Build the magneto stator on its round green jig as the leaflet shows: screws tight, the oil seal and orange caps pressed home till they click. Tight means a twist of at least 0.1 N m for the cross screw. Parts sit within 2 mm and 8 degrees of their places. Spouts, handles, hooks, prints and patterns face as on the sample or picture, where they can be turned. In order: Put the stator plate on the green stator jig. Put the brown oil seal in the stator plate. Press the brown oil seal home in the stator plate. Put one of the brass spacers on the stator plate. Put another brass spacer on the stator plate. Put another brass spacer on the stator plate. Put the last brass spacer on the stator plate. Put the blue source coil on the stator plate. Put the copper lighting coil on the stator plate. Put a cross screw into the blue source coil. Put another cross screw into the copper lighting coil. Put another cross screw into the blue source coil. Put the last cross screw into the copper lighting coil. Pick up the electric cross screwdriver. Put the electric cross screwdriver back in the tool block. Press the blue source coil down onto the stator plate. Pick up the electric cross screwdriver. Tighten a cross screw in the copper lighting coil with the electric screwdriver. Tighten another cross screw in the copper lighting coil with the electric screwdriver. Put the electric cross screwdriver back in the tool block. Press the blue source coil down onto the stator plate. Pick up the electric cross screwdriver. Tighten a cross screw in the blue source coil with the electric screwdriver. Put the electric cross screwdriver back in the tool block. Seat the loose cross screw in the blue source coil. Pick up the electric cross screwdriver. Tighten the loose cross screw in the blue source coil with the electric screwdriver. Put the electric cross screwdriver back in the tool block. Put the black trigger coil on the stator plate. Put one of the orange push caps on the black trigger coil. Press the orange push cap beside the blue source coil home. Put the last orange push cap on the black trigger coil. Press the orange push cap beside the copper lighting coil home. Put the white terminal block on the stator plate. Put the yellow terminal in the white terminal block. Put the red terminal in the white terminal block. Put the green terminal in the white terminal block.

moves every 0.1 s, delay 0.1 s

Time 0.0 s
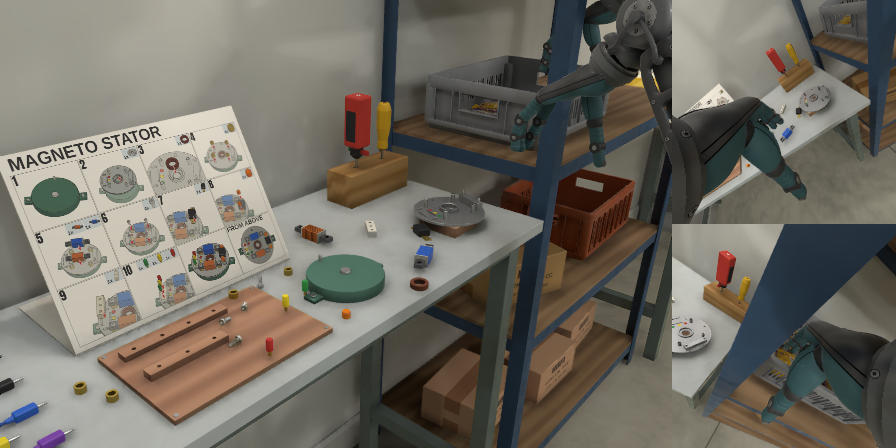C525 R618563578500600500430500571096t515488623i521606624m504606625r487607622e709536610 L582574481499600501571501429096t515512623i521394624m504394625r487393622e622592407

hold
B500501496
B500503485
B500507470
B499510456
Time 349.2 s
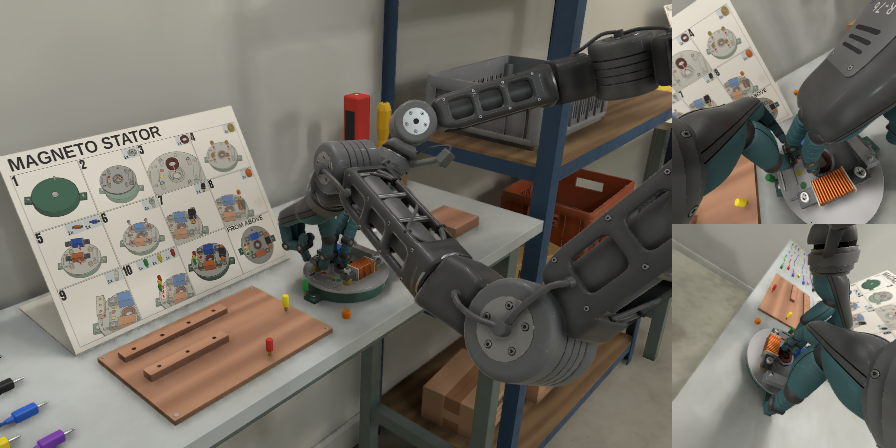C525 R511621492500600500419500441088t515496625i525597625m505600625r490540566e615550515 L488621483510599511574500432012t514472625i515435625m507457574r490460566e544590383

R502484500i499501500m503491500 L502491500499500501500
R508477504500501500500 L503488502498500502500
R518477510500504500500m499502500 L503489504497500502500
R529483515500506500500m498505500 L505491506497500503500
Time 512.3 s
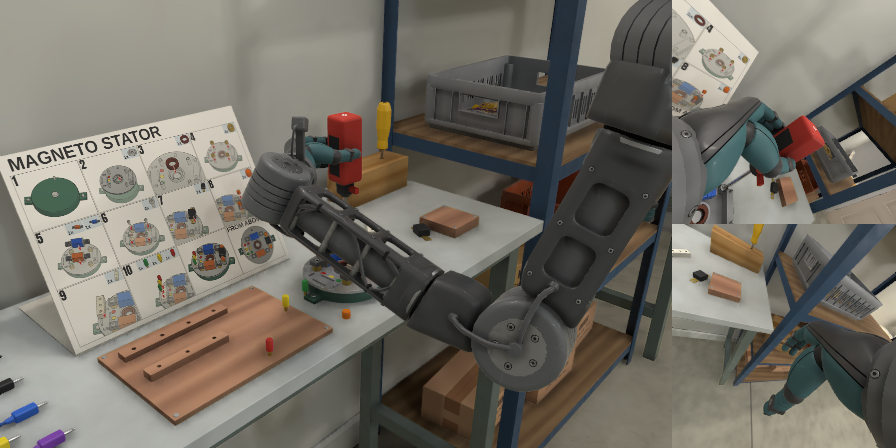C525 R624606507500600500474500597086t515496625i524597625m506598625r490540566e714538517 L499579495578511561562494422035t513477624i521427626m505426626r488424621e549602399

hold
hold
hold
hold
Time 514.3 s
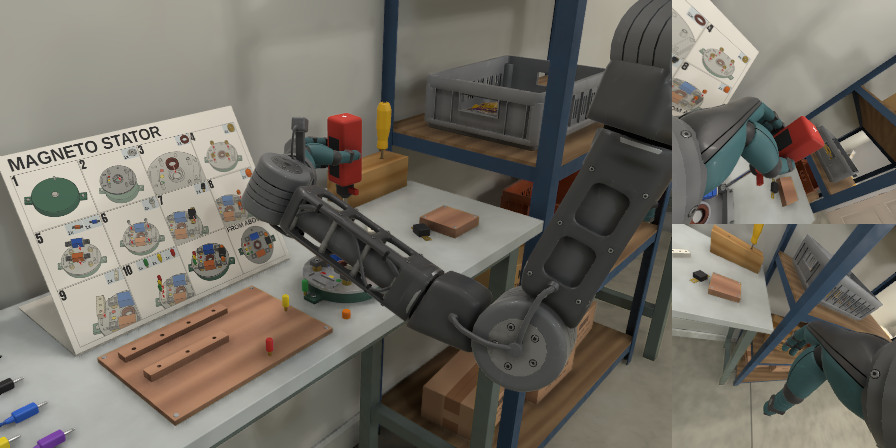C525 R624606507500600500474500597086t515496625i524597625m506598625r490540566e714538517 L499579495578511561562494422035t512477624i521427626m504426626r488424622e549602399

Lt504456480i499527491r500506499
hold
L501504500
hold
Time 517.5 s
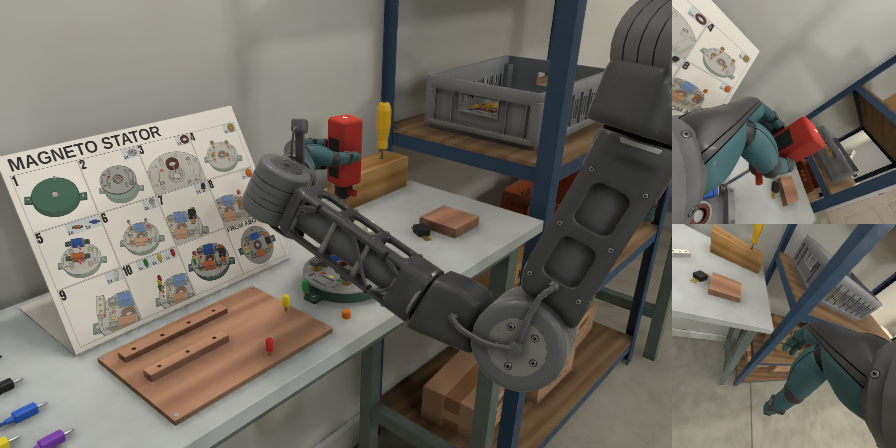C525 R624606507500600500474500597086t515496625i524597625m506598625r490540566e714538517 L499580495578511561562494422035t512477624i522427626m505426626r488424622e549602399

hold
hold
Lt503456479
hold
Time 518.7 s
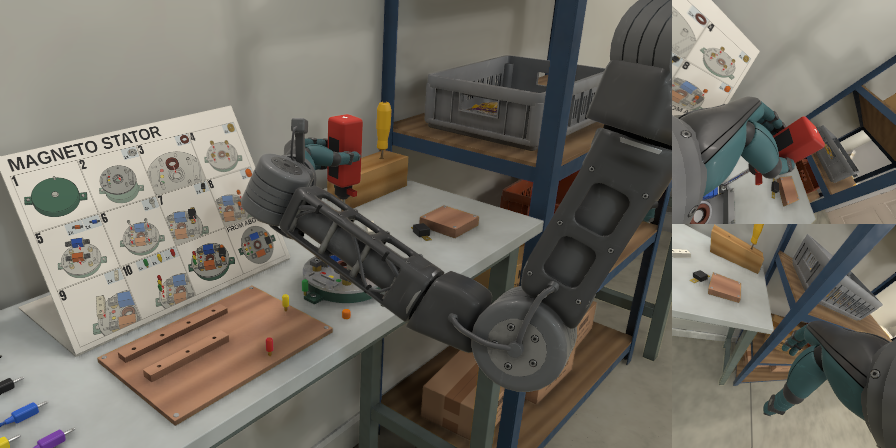C525 R624606507500600500474500597086t515496625i524597625m506598625r490540566e714538517 L499580495578511561562494422035t512477624i522427626m505426626r488424622e549602399

hold
hold
hold
hold
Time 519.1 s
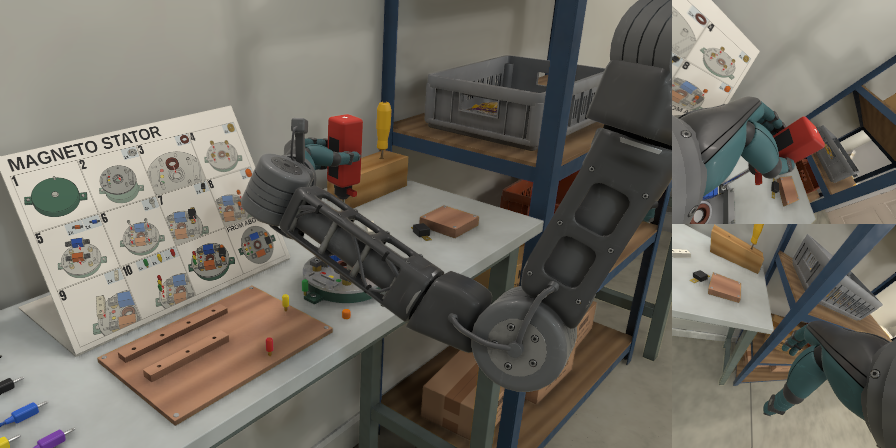C525 R624606507500600500474500597086t515496625i524597625m506598625r490540566e714538517 L499580495578511561562494422035t511477623i521428626m505426626r488424622e549602399

hold
hold
hold
L501504499
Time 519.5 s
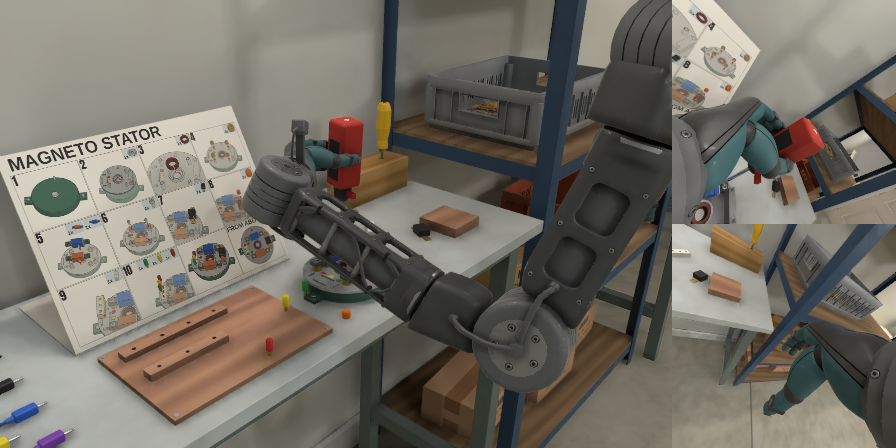C525 R624606507500600500474500597086t515496625i524597625m506598625r490540566e714538517 L499580495578511561562494422035t510477623i521428626m505425626r488423622e549602399

L501505500
hold
Lt506457480
hold
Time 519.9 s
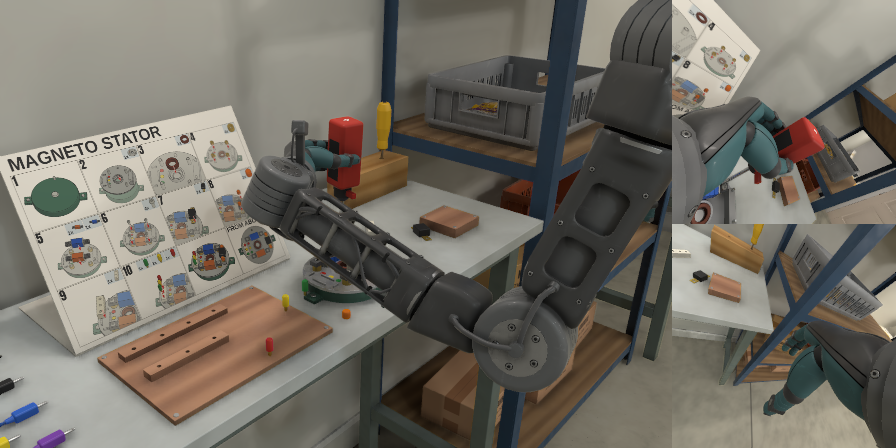C525 R624606507500600500474500597086t515496625i524597625m506598625r490540566e714538517 L499580495578511561562494422035t510477623i522428626m505425626r488423622e549602399

hold
hold
hold
Lt510456480
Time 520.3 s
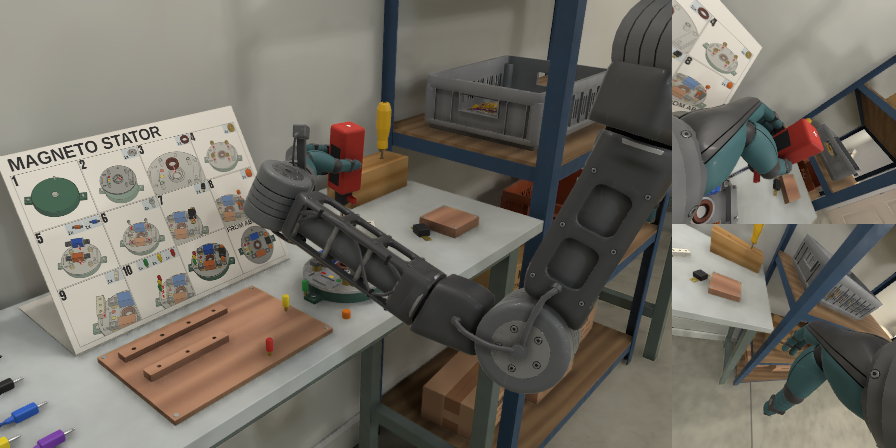C525 R624606507500600500474500597086t515496625i524597625m506598625r490540566e714538517 L500582495578511561562493422035t508477623i521428626m505425626r488423622e549602399

hold
hold
hold
L501500499500496500500
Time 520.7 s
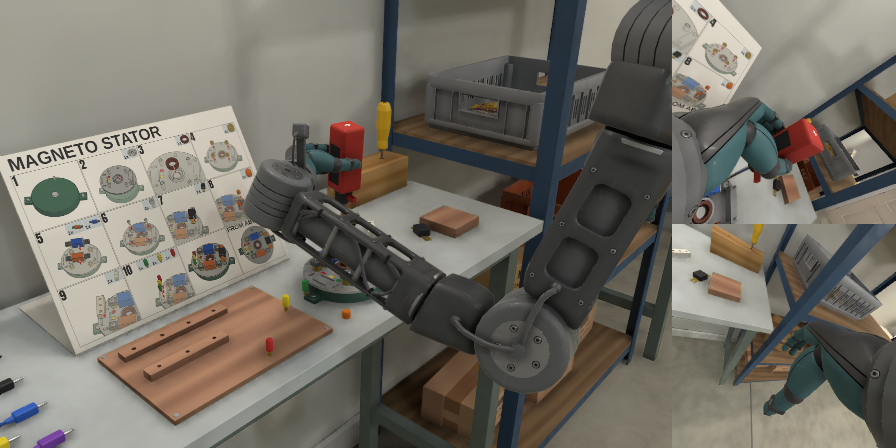C525 R624606507500600500474500597086t515496625i524597625m506598625r490540566e714538517 L500582495578511561562493422035t508477623i521428626m505425626r488423622e549602399

L501500498500493500500
L501498498500494499500t511456480
L500496500500497499500
L499496500
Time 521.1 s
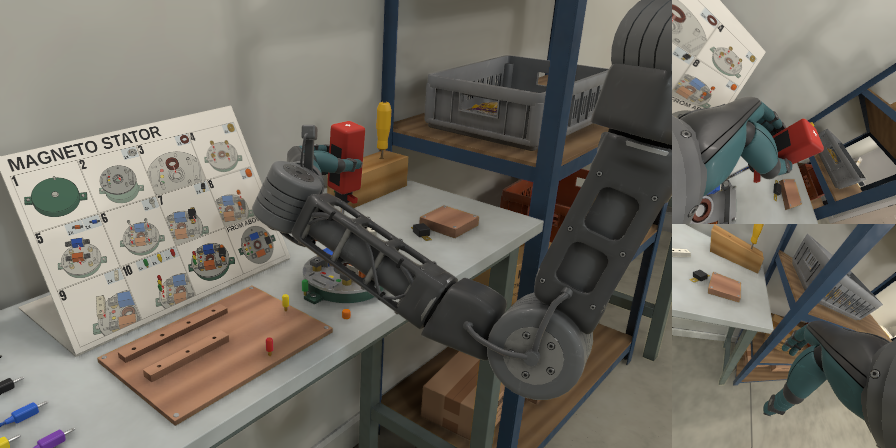C525 R625606507500600500474500597086t515496625i524597625m506598625r490540566e714538517 L500581495574510567567493426035t508477623i521428626m505425626r488422622e553603397

L500497500
Lt511455479m499515496
hold
hold
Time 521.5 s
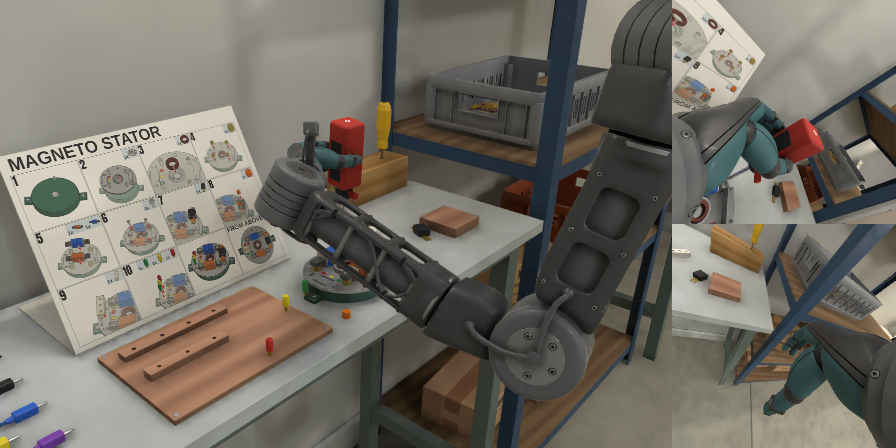C525 R624606507500600500474500597086t515496625i524597625m506598625r490540566e714538517 L500580495574511567568493427035t509477623i521428626m504425627r488423622e553603397

L500497500
L500494499t512455479
L500492499
L500492500
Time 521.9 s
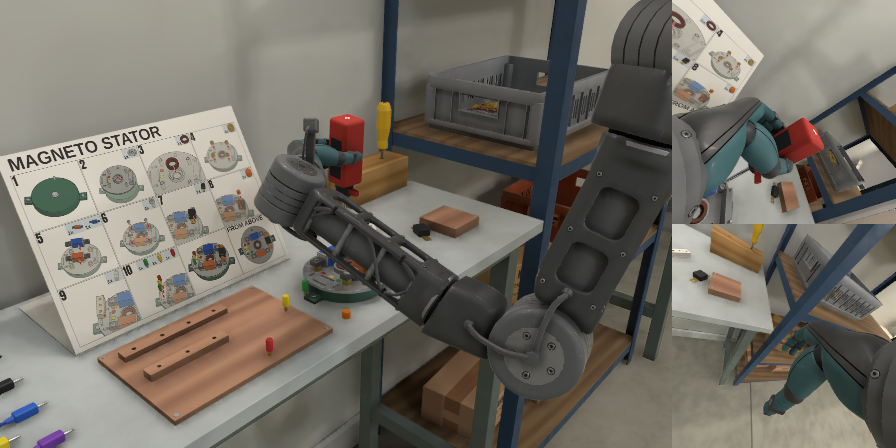C525 R624606507500600500474500597086t515496625i524597625m506598625r490540566e714538517 L500578495574511567568493427035t512477624i521428626m504426626r488425622e553603397

L499494500
L499496500
hold
hold
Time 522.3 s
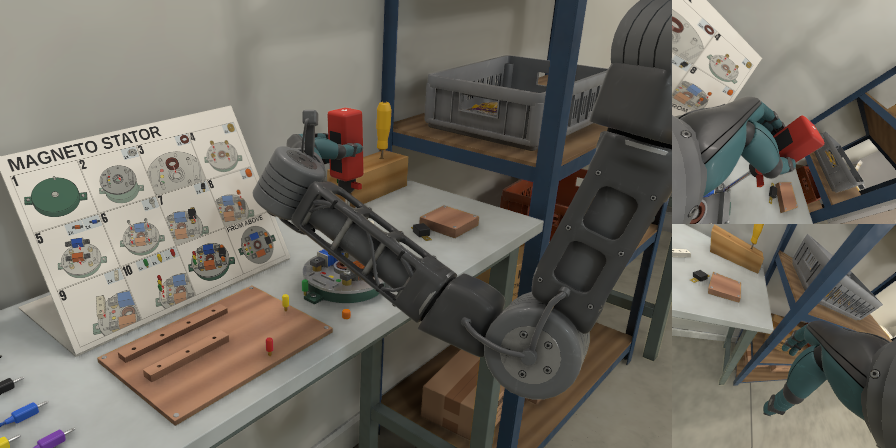C525 R624606507500600500474500597086t515496625i524597625m506598625r490540566e714538517 L500577495574511567568493427035t514477624i521427626m504426626r488425622e552602397

hold
L500500501502500503500
L500500501504500505500
L500500500
hold
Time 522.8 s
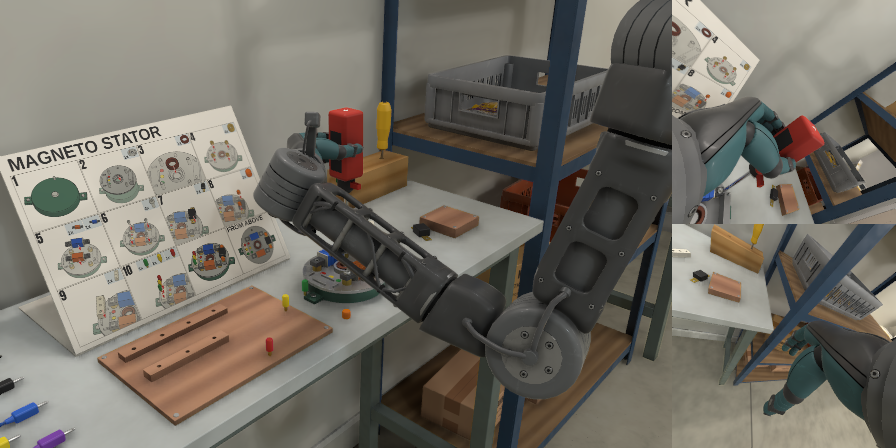C525 R624606507500600500474500597086t515496625i524597625m506598625r490540566e714538517 L500577495573511567568498426035t514477624i521427626m504426626r488425622e553603398

L500500500t506455478
hold
hold
Lt506456479m501514496r500506499
hold
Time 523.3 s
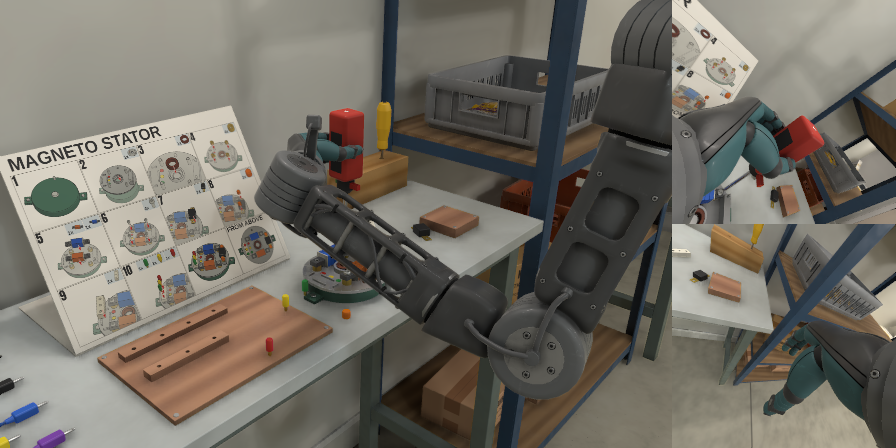C525 R624606507500600500474500597086t515496625i524597625m506598625r490540566e714538517 L500577495573511567568498426035t513477623i521427626m504426626r488425622e553603398

hold
hold
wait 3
Lt505456479
hold
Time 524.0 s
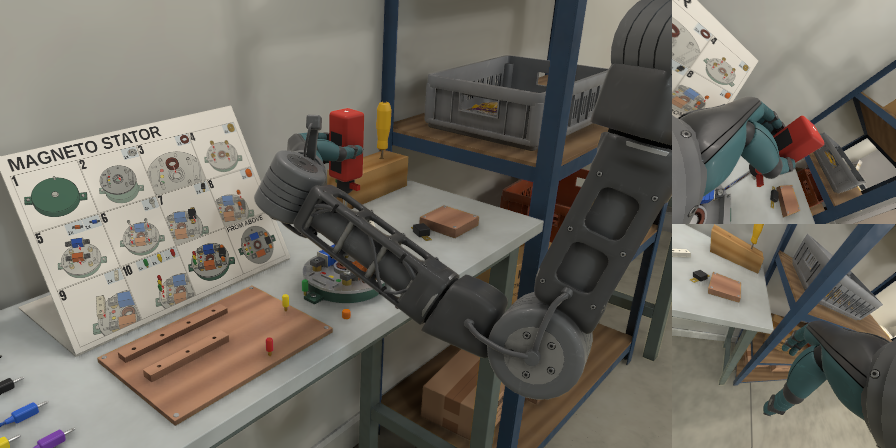C525 R624606507500600500474500597086t515496625i524597625m506598625r490540566e714538517 L500577495573511567568498426035t513477623i521427626m504426626r488425622e553603398

hold
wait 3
L499500500499500500500
L499501500498500499500
L500502500
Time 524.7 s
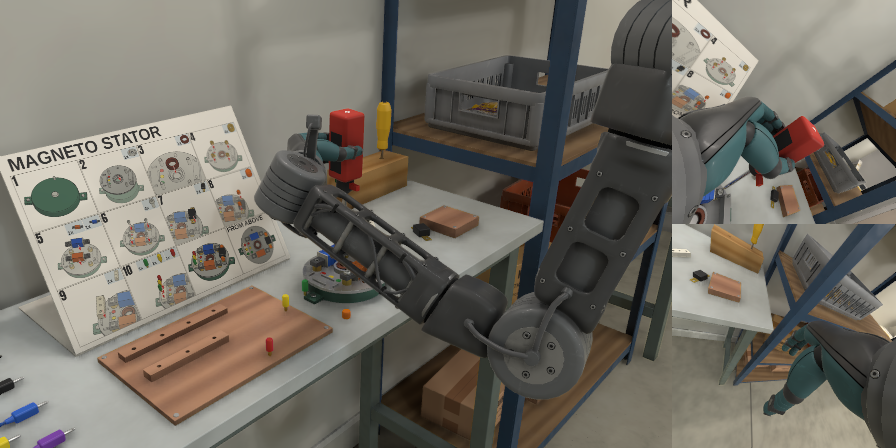C525 R624606507500600500474500597086t515496625i524597625m506598625r490540566e714538517 L500577495573512567568498427035t512477623i521427626m504426626r488425622e552603397

L500502500
hold
hold
hold
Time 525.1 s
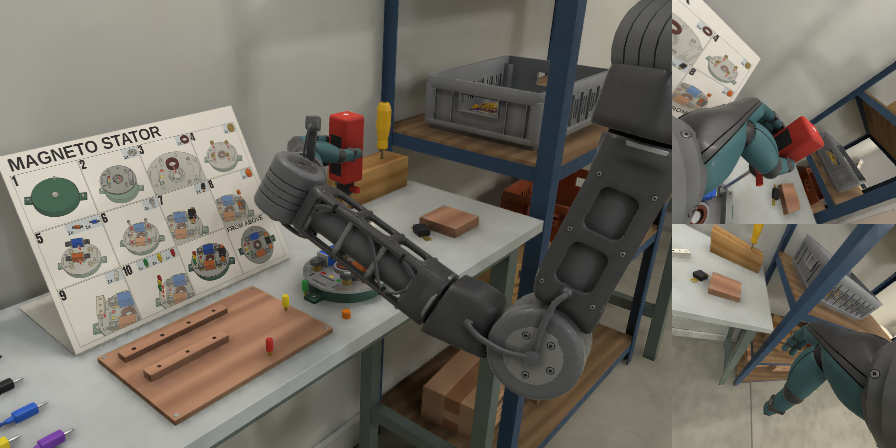C525 R624606507500600500474500597086t515496625i524597625m506598625r490540566e714538517 L500578495573512567568496427035t512477623i521427626m504426626r488425622e553603397

L500500500
Lt505456479
hold
hold
hold
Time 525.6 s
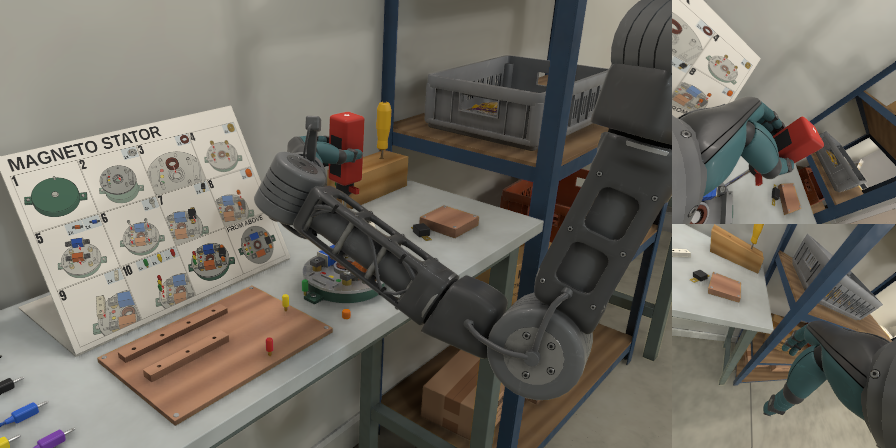C525 R624606507500600500474500597086t515496625i524597625m506598625r490540566e714538517 L500578495573512567568496427035t511477623i521428626m504426627r488424622e553603397

L500500501
L500502501
L500502500
L500503500
